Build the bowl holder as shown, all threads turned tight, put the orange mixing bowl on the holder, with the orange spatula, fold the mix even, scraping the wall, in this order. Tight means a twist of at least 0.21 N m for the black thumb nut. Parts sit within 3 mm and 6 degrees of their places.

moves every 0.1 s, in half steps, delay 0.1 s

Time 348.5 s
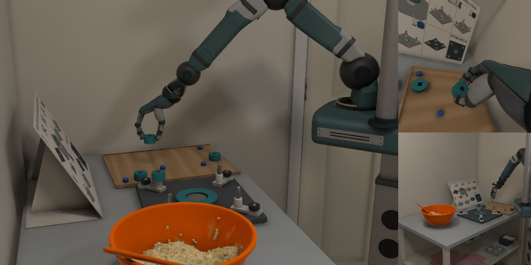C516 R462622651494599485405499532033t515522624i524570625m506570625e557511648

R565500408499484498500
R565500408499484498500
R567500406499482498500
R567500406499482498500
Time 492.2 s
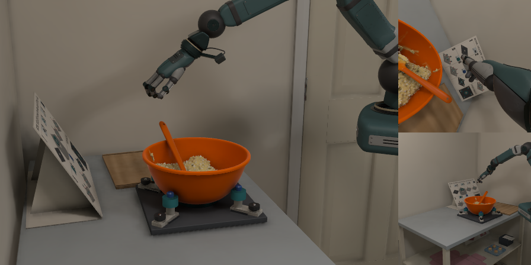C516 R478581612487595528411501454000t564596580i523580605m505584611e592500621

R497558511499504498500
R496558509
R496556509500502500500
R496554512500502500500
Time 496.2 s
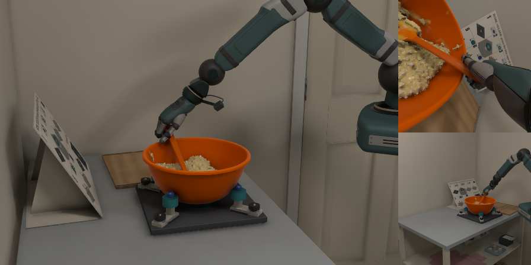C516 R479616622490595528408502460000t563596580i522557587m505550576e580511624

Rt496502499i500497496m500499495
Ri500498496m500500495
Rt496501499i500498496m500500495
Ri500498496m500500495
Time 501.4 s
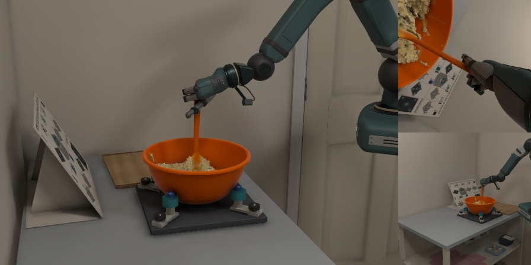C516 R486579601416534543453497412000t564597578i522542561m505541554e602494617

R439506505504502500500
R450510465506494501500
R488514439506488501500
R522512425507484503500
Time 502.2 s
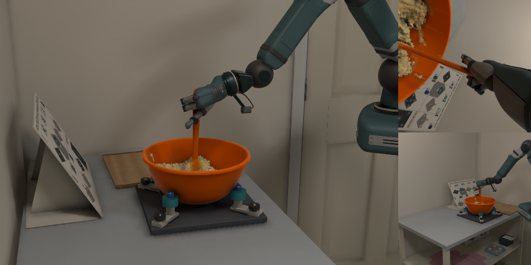C516 R486582587413534536461498408000t564596579i522541560m505542553e599496612

R569490497498496501500t495502499
R550494539497504499500t494503499
R521500564497512499500m500503499
R475510563497514499500t495502499
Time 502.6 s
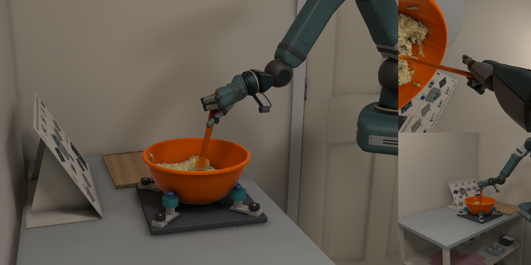C516 R498580585411532533465499406000t560597579i522540559m505543553e607492613

R436516545498512497500
R413512526500510496500t497501499
R408504515t498501500i500502498
R408494511501504502500t501500500m500503499
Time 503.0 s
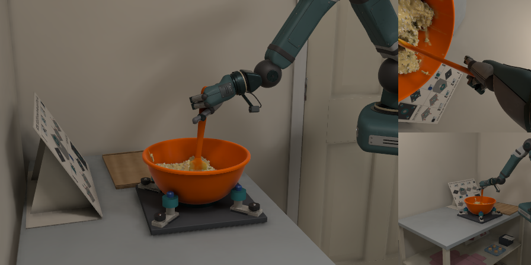C516 R488582594414533539458498409000t555600578i523542558m505544553e600495614

R413488500501502502500t504498501i500502498
R447488467502496503500t506497502
R488492439500490504500t508496502
R528500447500490504500
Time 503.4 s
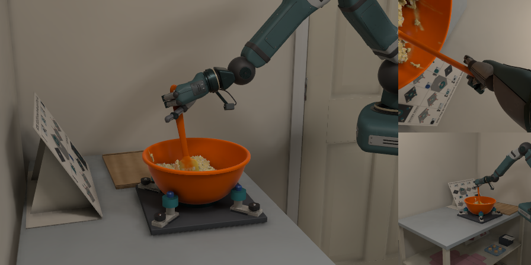C516 R472581592415535540457499410000t558599578i522543558m505545555e592501613

R551508480500494504500m500502498
R568512514
R577512537501502502500
R580504552500506500500
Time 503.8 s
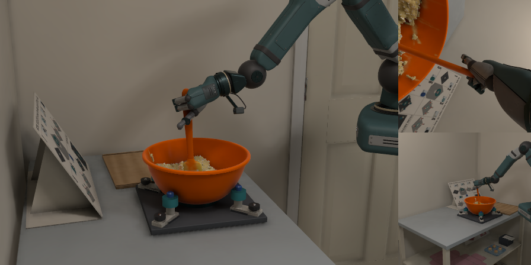C516 R481582586413533536461498408000t564596579i522542557m505545554e596498611

R573496563500508500500t499500500
R547492575500512500500t495502500i500502498
R517492579502514499500t494503499
R474494568502514499500t493503499i500502498
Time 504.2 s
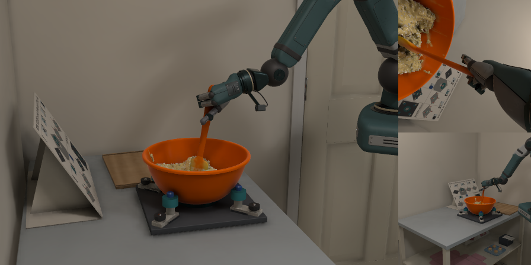C516 R495581598414533540457497410000t563596579i523544558m505544553e605492616

R440500544t497501500
R436508495503500498500t502499501
R451514448503492498500t506497502i500502497
R471510419503486501500
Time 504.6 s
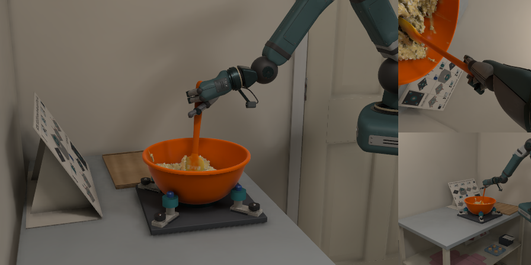C516 R487581604417534545452497412000t559599578i523545558m505544554e601494617

R480506408503484501500
R487498404503484501500
R498492407501484502500
R528490435499488503500
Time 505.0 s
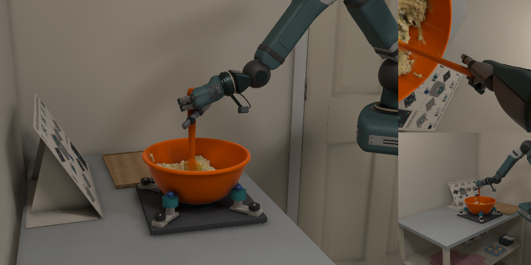C516 R482582586413534536461499408000t565596579i522544556m505545554e597497612

R556492472498492501500i501504499
R557498512497500499500t496501500
R537506540494506499500t496502500
R504514563494512499500t495502499
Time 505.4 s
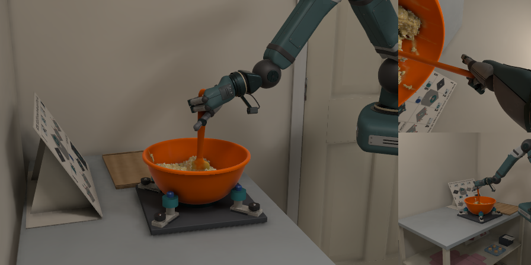C516 R490580580411532531467500406000t563596579i522543557m505545554e602495610

R476514579496516498500t495502499
R458506588498518497500
R449496584499518498500t499500500
R438492567500514500500t504498501
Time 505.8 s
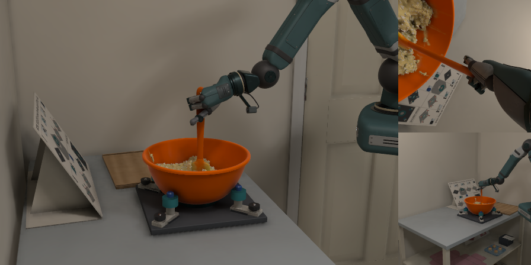C516 R487582594414533539458498409000t557599578i523545557m505545554e600495614

R434490549501510502500t507496502
R454490529t508496502
hold
Rm500503498
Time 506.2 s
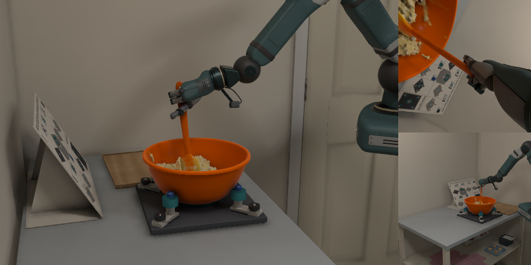C516 R476580604418535545451498413000t560598578i523545558m505545554e595498617

hold
hold
hold
hold
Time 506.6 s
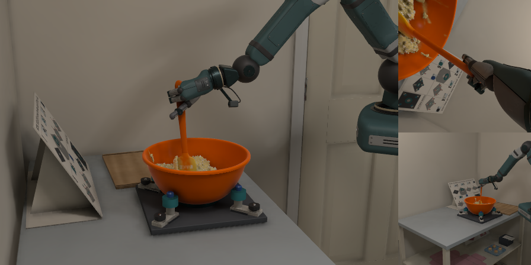C516 R476580604418534546451497413000t563597578i523545558m505544554e595498617

hold
hold
hold
hold
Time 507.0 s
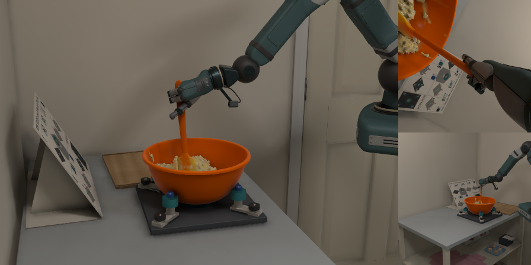C516 R476580604418534546451497413000t563597578i523545558m505544554e595498617

hold
hold
hold
hold
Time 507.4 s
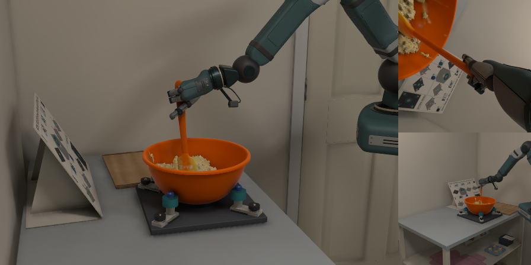C516 R476580604418534546451497413000t563597578i523545558m505544554e595498617

R494500499
R479500471503494501500
R470502441503490501500
R499508434504488502500
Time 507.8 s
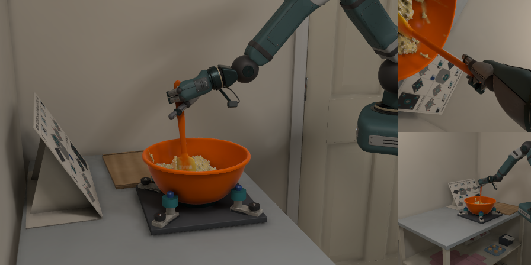C516 R474580602417534544452497412000t563597578i523545558m505545554e594499616

R540512444502488503500
R574510463501490502500
R588508478501492502500
R591502490500494500500
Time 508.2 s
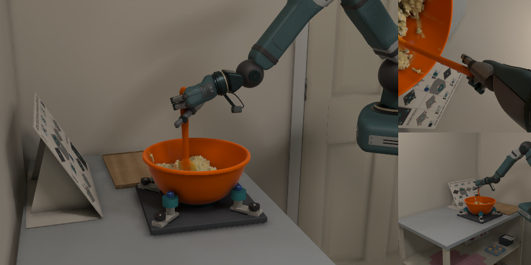C516 R480582590414533538459498409000t565596579i523545556m505545554e596498613

R587494500
R567490524499502498500
R540492546499506498500
R502498556499510498500
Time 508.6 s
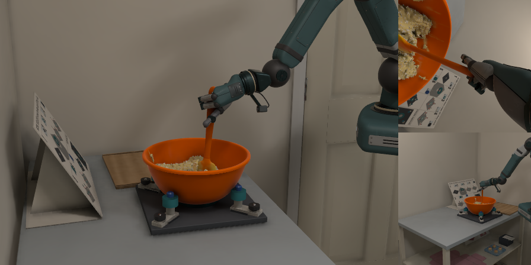C516 R497581591412532536461498408000t565596579i523546557m505545553e606492614

R472504550499512498500
R445510518501506497500i500502498
R427514482501500497500
R419508457502496499500
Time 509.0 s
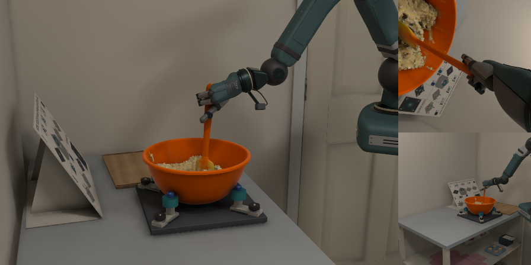C516 R493581599415533541456497410000t564596579i523546557m505545553e604493616

R419500447503494501500
R430492437501492502500
R449486430499490503500
R499488430499488503500
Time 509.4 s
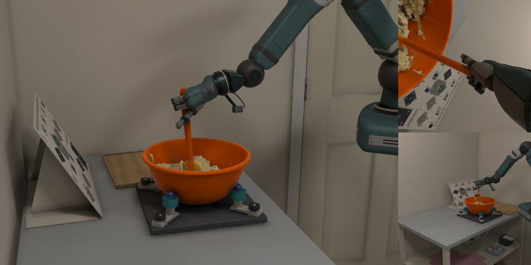C516 R477582589414534538459499409000t566595579i523546556m505545554e594499612

R544494442499488503500
R565500483498494504500
R561506530497502502500
R543512565496510500500
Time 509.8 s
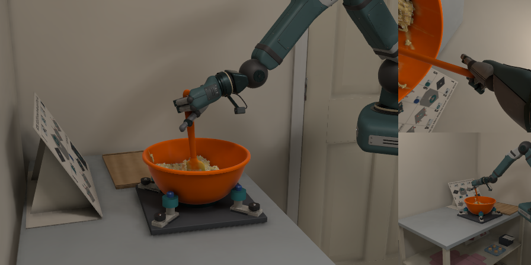C516 R482580578411532532466500406000t565595579i522544556m505545554e597498609

R525506578497514499500i501504499
R507470560
R492432529499506498500
R481410507
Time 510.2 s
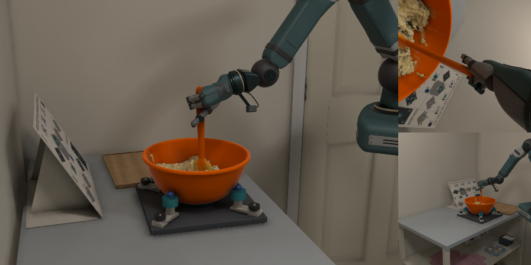C516 R488580591413533538460498409000t565596579i523545556m505545554e602494614

R479412501
R487444501
R494478501
hold
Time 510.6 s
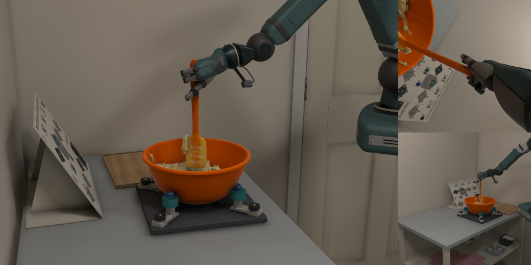C516 R485563592414533539458498409000t565596579i523546556m505545554e609490616

hold
hold
hold
hold
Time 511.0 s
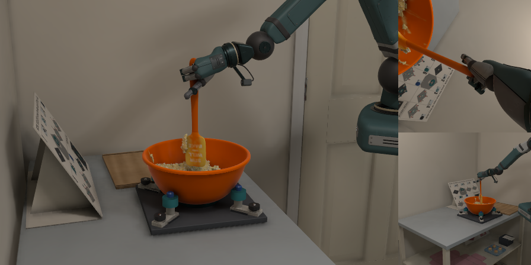C516 R484563592414533539458498409000t565596579i523546556m505545554e609490616

hold
hold
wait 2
R469526481505496490500
R437554464511494479500
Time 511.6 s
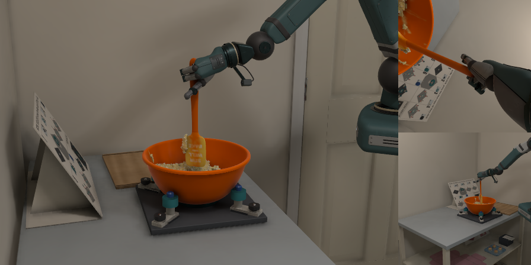C516 R484563592414534539459498409000t565596579i523546556m505545554e609490616

R419570457514494473500
R418568459511496472500
R419562468509498469500
R415562478508502467500
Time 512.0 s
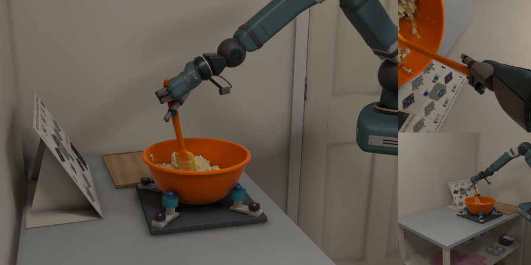C516 R468578584420546539463514408000t565596579i523546556m505545554e594500611

R412560491504506465500
R419556510500510467500
R441542542493518474500
R464528570488526484500
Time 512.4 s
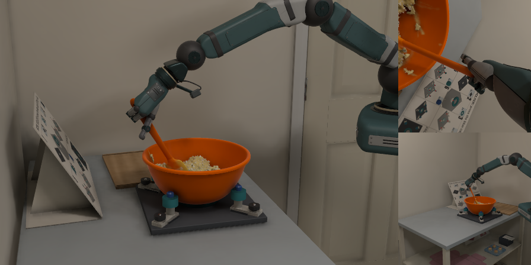C516 R451591585437563545463526411000t565595579i523546556m505545554e576519608

R485516589483530492500
R503512595481532500500
R524504591482528509500
R540494583485522517500i500502499m500502498
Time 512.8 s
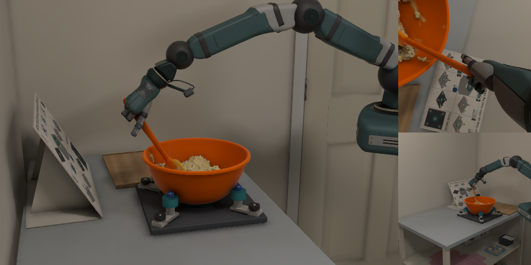C516 R449595602451573548445518418000t565596579i523546556m505545554e571524613

R561484563490516525500i500501499m500501499
R577478539494508532500
R578476503502496534500
R570476473510486531500i500503498m500503498
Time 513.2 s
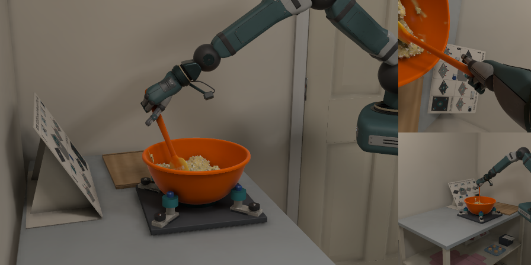C516 R463591612443567547436500423000t565596579i523545557m505545554e582509619

R562480452516480530500
R558484442519478526500
R563488435518476522500
R565492434517478515500
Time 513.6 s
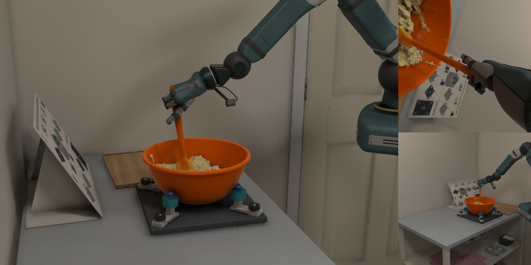C516 R475585602425549544448496415000t565596579i523546557m505545553e593500617

R561488447510484505500
R555476463502492496500
R542448476499496494500
R531424481498496497500
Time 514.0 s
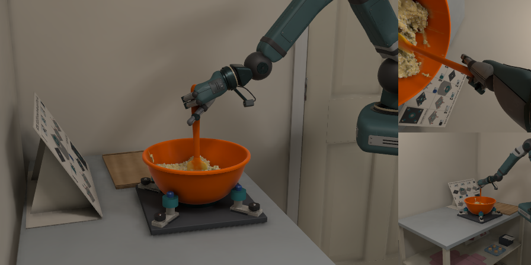C516 R487581592419544539456499410000t565596579i523546556m505545553e601494614

R529420470498494501500
R533430451500490504500
R544450430503484508500
R552466413505478511500
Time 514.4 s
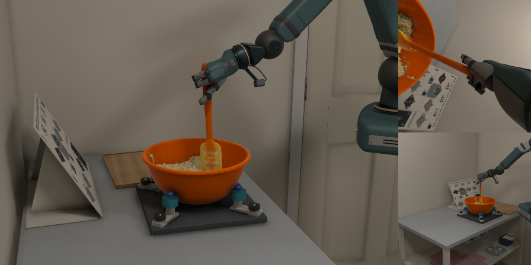C516 R493566585416542534462498408000t565596579i523546556m505545553e613488616

R557476406508476516500
R554486409509476518500
R541520430512480516500
R525556456516484514500
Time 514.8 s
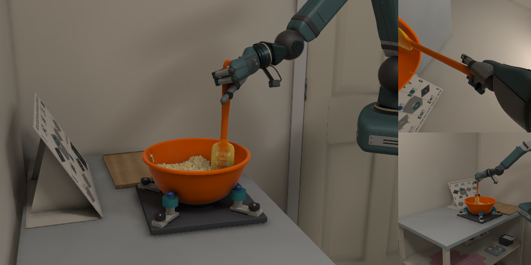C516 R505562565407529520479501402000t565596579i523546556m505545553e620486613

R509578480515490512500
R496578500512496511500
R475564535503506505500
R453546567493518497500
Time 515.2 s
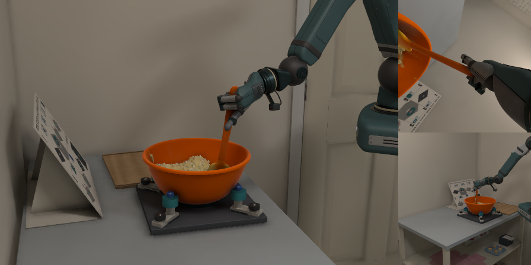C516 R505576564404521519483509402000t565596579i523546556m505545553e612490608

R439530588490522495500
R435522592492522495500
R437510589496520498500
R442504581501518502500
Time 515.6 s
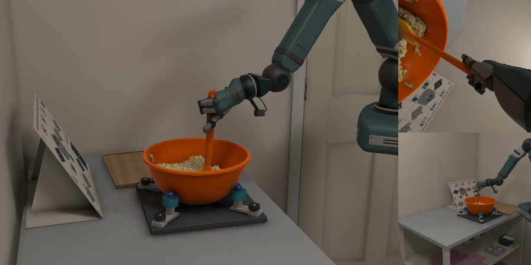C516 R493581581409526531468502405000t563597578i523546557m505545553e603494610

R450482571506512506500
R461458558510508508500
R474430542510506508500
R483418534508504505500
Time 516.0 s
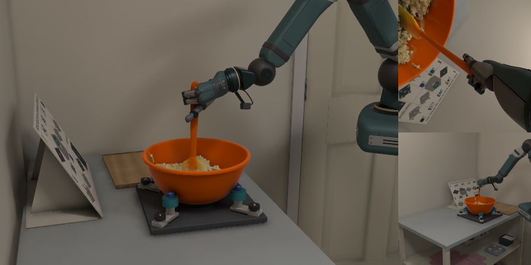C516 R484576592411524539460502408000t562599577i523546557m505544553e600495614

R485428554503510501500
R485452582495516496500
R484474602490522492500
R485486601487522491500
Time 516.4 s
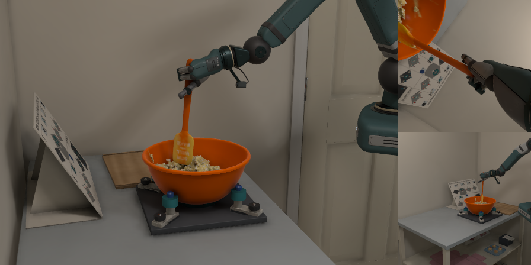C516 R481563605415526546453501412000t565596579i523546557m505545553e607491618

R491492569492514495500
R497498530496506498500
hold
hold
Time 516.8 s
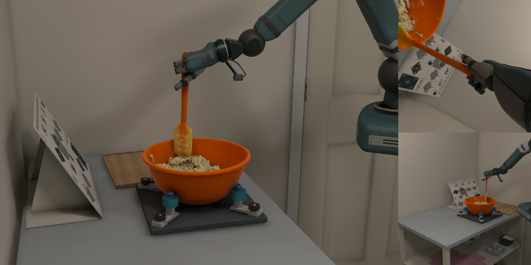C516 R480562617420531551445498416000t565596579i523546557m505545553e607490621

hold
hold
hold
hold
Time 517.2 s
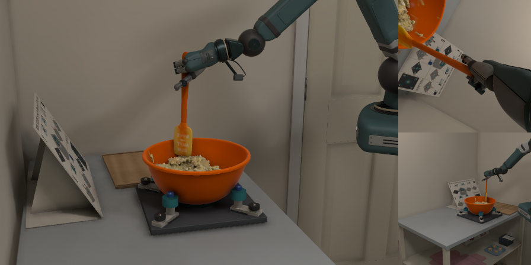C516 R480562617420531552445498416000t565596579i523546557m505545553e607490622

hold
hold
hold
hold
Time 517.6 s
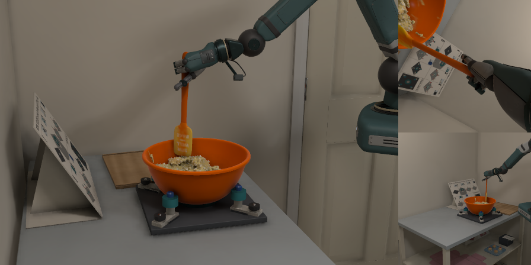C516 R480562617420531552445498416000t565596579i523546557m505545553e607490622

hold
hold
hold
hold
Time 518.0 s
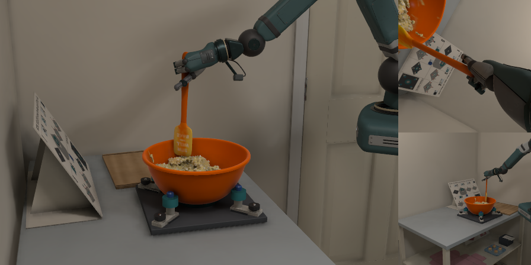C516 R480562617420531552445498416000t565596579i523546557m505545553e607490622

R495512536490510495500
R489528568480518491500
R489556573474520488500
R494580551475518490500
